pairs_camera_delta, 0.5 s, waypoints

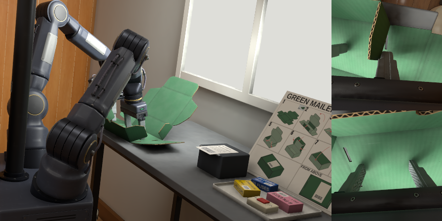R -112 81 1969, 4 94 33, -59 -25 77, 80. L -205 30 2078, 5 100 -2, -60 5 80, 0. Base. Camera 524, 13 -97 -21

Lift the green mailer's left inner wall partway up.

R: position x=-1 y=+11 z=+1 rotation rx=+0.0 ry=-0.1 rz=+0.4 grip=+1 | L: position x=-53 y=-32 z=+90 rotation rx=+2.7 ry=-0.4 rz=-4.5
